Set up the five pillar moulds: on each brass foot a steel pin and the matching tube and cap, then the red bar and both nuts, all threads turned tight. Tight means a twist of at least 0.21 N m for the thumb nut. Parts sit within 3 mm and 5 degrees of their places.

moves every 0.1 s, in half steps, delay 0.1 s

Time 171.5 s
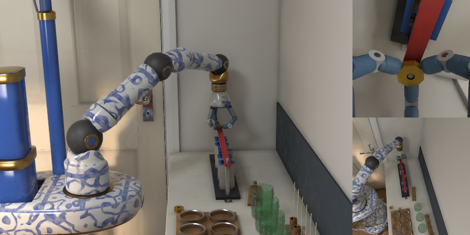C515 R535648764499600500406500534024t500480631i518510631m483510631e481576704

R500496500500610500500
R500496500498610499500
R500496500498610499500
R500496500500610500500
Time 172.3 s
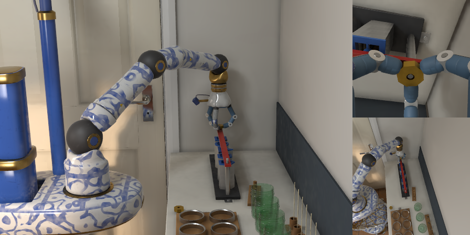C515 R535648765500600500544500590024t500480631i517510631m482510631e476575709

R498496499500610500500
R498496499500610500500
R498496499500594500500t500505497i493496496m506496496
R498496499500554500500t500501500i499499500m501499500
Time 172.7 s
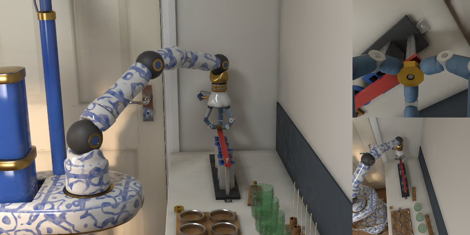C515 R535648765499600500596501528024t500480631i517510631m482510631e474576712

R498496499500520500500t500499500i501500500m499500500
Rt500498500m499500500
R498498499t500498499i501501499m499500499
Rt500497499i502501499m498500499
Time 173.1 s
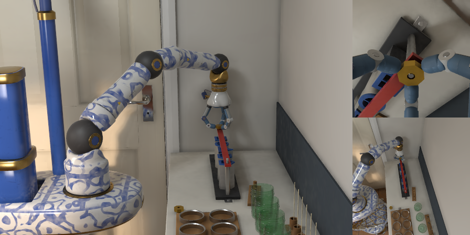C515 R535648765499600500599501511028t500478631i519511632m480512632e474576713

Rt500495501i504503500m496502500
Rm495503500
R500500500500470500500i503502501m497502501
R500500500500426500500
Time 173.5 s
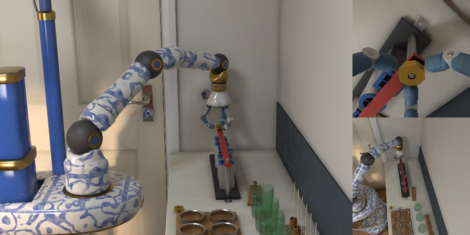C515 R534648765499600500599501515038t500473632i523513632m476514632e473576712

R501498498500398500500
R501498498500390500500t500499500
R500500500500390500500
R500500500500390500500
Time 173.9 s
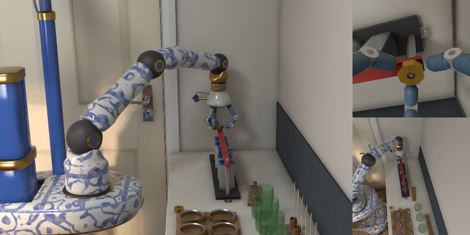C515 R535648765500600500561500579039t500472632i524514632m476514632e475575710

R500500500499390502500
R500500500499390502500e507502494
R501500498500390500500
R498498499500390500500
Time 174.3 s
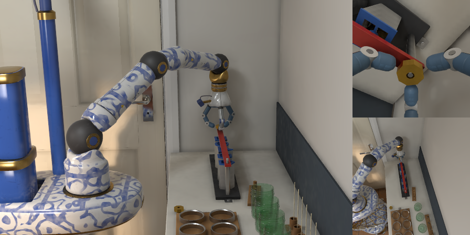C515 R535648765500600499480500598040t500472632i524514632m476514632e478575708

R498500499499390502500
R500500500499390502500
R500498500502390501500
R501500498502390501500t500501500
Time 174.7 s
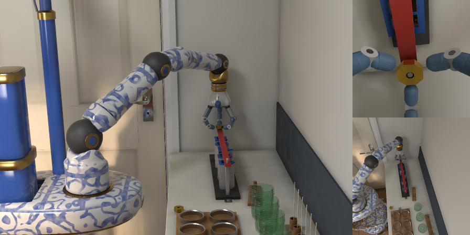C515 R534648765499600499413500550040t500472632i524514632m476514632e480576705

R501500498500390500500t500506500i495497500m505497500
R500500500500388500500t500511500i491495500m510494500
R500500500500418500500t500502500i498499499m503499499
R500500500500466500500t500503498i494497496m506497496
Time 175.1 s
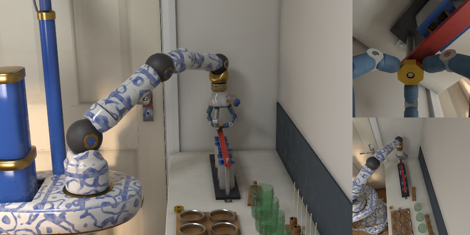C515 R535648764500600499404500471027t500478633i519511632m481511633e483576703

Rt500507495i490494493m510494492
Rt500506496i492495495m507495495
Rt500507497i492495496m508495496
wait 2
R497496501
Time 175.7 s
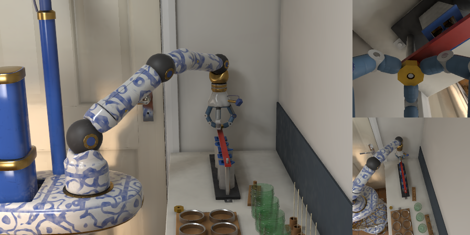C515 R535648764500600499407499463025t500479632i517510631m482510631e483577702

hold
Rt500508496i491495495
Rt500509495i490494494m510494494
Rt500510494i489493493m511493493
R497496501500510500500i488493492m512493492
R497496501500550500500
R499496502500590500500
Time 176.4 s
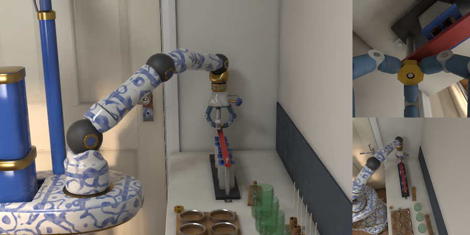C515 R535648764500600499406499466025t500479632i518509631m483510631e483577702

R499496502501608498500
R497496501501610498500
R499496502500610500500
R499496502500610500500
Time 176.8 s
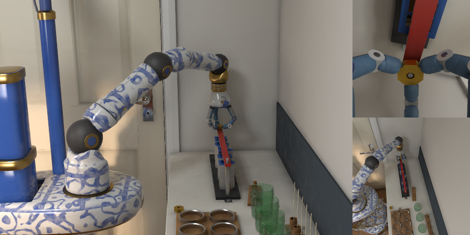C515 R535648765500600500409500540024t500479632i518509631m483510631e481576704

R498496499501610498500
R498496499501610498500
R498496499500610500500
R498496499500610500500
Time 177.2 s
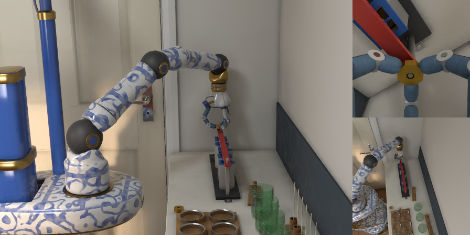C515 R535648765500600500469500595024t500479632i517509631m483510631e478575707

R498496499498608499500
R498496499498608499500t500510494m511492492
R498496499501610498500
R498496499501610498500
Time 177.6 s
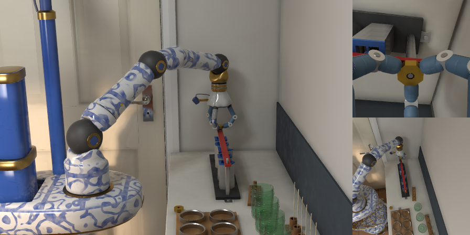C515 R535648765499600499550501586024t500479632i517509631m483510632e476575709

R498496499500610500500e483504519
R498496499500600500500t500507496i491495495m508494495
R498496499498562499500t500502499i497498499m503498499
R498496499500526500500t500499500i501500500m500500501
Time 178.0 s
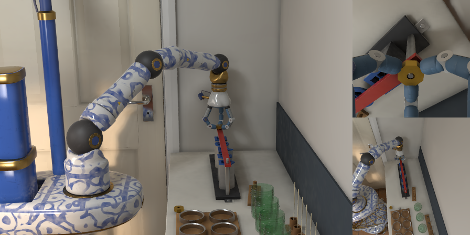C515 R535648765499600500597501523025t500480632i517510631m482510632e473576713

Rt500498500m499500500
R498498499i502501499m499500499
R498500499498500499500t500497500m498500499
Rt500495500i505503500m496502499
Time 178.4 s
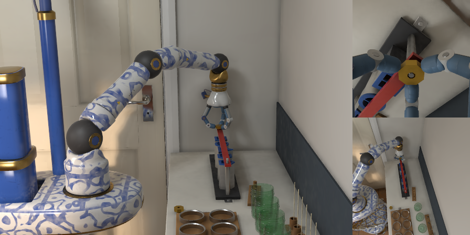C515 R535648765499600500599501512029t500478632i519511632m480512633e473576713

Rt500495500m495502499
Rm496502500
Ri502501501m498501501
Rm500500501
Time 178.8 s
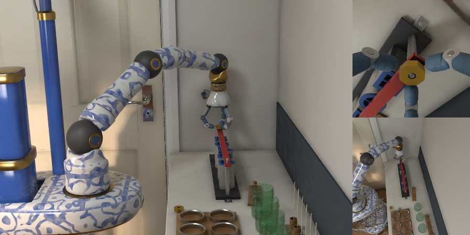C515 R534648765500600499599500512039t500473632i523513632m476514632e473576713

R501500498
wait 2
R500500500500492500500
R500500500500454500500
R500500500502412501500
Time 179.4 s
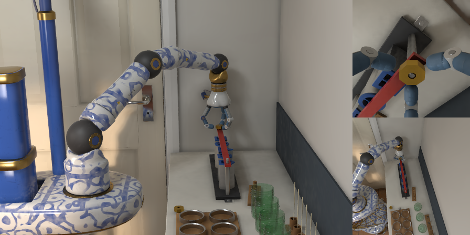C515 R535648764500600499599500514040t500472632i524514633m476514633e473576713

R501500498500392500500
R501500498500388500500
R500500500499390502500
R500500500499390502500
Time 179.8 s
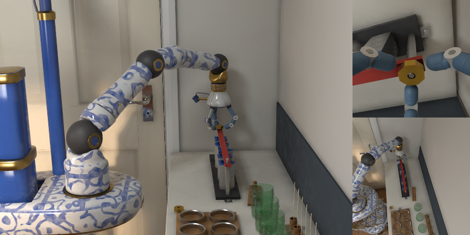C515 R535648765500600500563500578040t500472632i524514633m476514633e475575710

R500500500500390500500
R501498498500390500500
R501500498500388500500
R500500500499388502500
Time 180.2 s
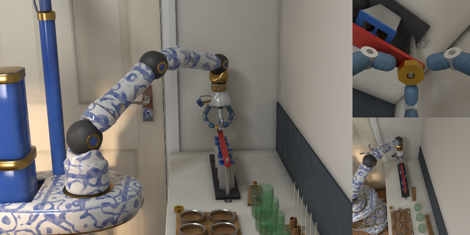C515 R535648764500600500483500599040t500472632i524514633m476514633e478575707

R498500499499390502500
R500500500500390500500
R500500500502390501500
R500500500502390501500t500503501i497499500m503499500
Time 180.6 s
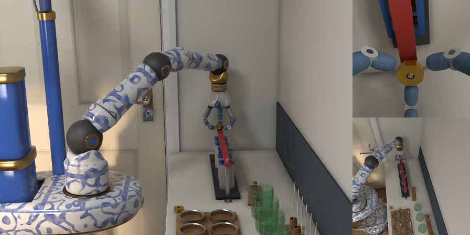C515 R535648764500600499414500551040t500472632i524514633m476514633e481576705

R500500500500390500500t500509501i493496500m507496500
R500500500500398500500t500501500i498499499m502499499
R500500500500438500500t500504497i494496496m506496496
R498498499500478500500t500507495i490494493m510494493
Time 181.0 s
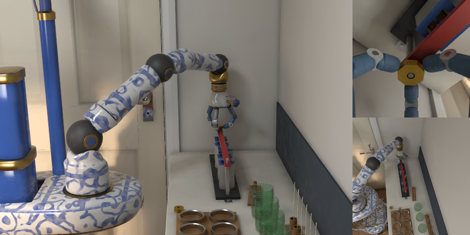C515 R535648765500600499404499472030t500477633i520511632m480512633e483577702

R498498499t500511494i486492491m514492491
Rt500506497i492496496m508496495
Rt500505498m508496497
Rm508496496
Rt500506497
R498496499m509496495
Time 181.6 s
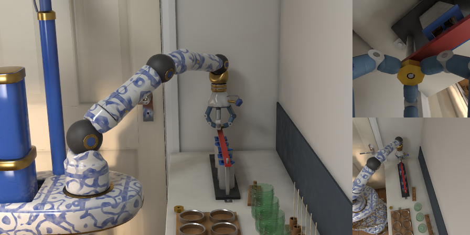C515 R535648765500600499407499463025t500479631i517510630m482510631e483577702

Ri492496495
Rt500507496i491495494m510495494
Rt500508495i489494493m511495492
Rt500509495i488494493m512494492
R499496497500526500500
R499496497500570500500
R498496499500600500500
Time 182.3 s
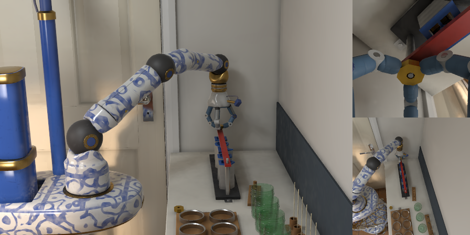C515 R535648765499600499403499477024t500479631i517509631m482509631e483577702

R498496499501610498500
R498496499501610498500
R498496499500612500500
R498496499500612500500
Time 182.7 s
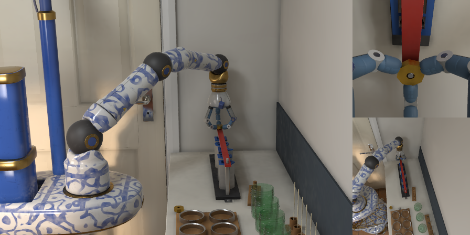C515 R535648765500600500417500556024t500479631i517510631m482509631e481576704

R499496497500612500500
R498496499501610498500
R498496499501610498500
R498496499500610500500e484496517
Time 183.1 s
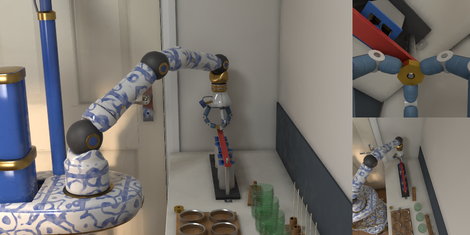C515 R535648765500600500487500599024t500479631i517510631m482510631e478575707

R498496499500612500500
R498496499501612498500
R498496499501612498500
R498496499498610499500
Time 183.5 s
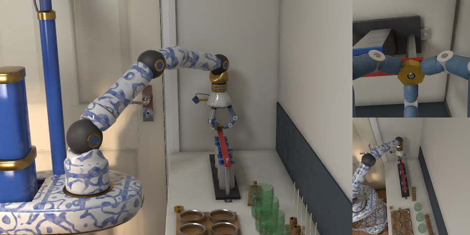C515 R535648764500600500565500576024t500480631i517510631m482510631e475575710

R498496499500610500500i489492492m513494491
R498496499500588500500t500504497i494496496m507497496
R498496499500548500500t500500499i499500500m500499500
Rt500499500i500501500m499500500
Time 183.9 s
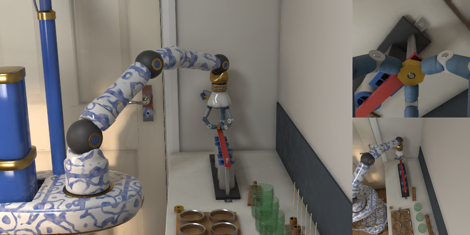C515 R535648764499600500599501515025t500479631i518510631m482511631e474575712

R497496501498504499500t500498500i501501500m498500500
Rt500498500i501501499m498501499
Rt500497500i502501499m498501499
Rt500495501i504502501m496502500
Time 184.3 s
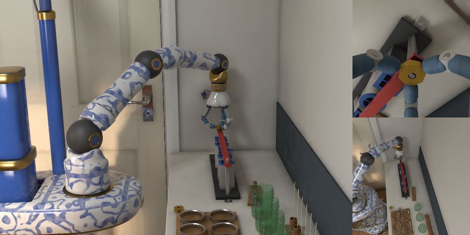C515 R534648765499600499599501512030t500477631i519512631m479512632e473575713

Ri504502501
R501500498
Ri502501501m499501501
R500500500
hold
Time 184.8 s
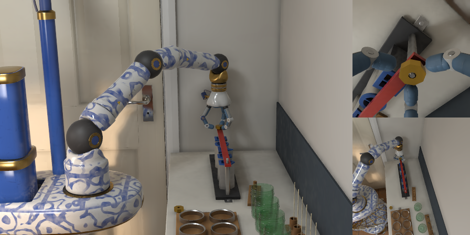C515 R534648764499600499599501512039t500472632i523514632m476514632e473575713

R500500500
hold
R501500498500492500500
R500500500502452501500
R500500500502412501500
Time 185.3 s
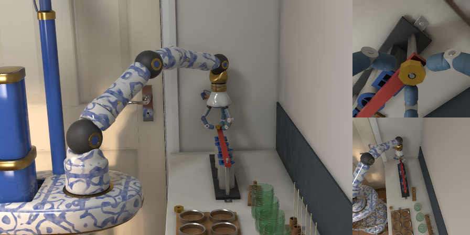C515 R535648764499600499598501519039t500472632i524514633m476514633e473575713

R500498500500394500500
R500500500500388500500
R500500500500390500500
R501500498500390500500
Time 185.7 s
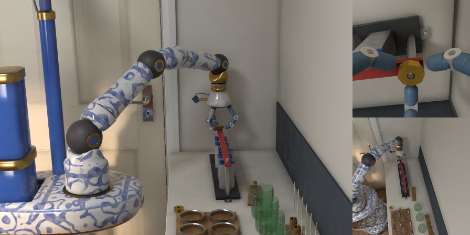C515 R535648765500600500554500584040t500472632i524514633m476514633e476575710

R500500500499388502500
R500500500499390502500
R500500500500390500500
R498498499500390500500
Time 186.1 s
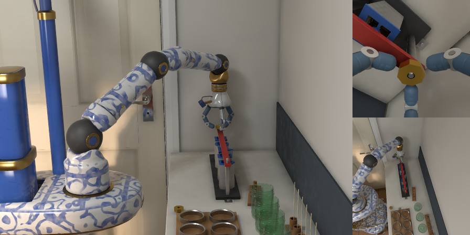C515 R535648765500600499472501596040t500472632i524514633m476514633e478575707

R500498500500390500500
R501500498499390502500
R501500498499390502500
R500500500502390501500t500504500i498498500m503499500
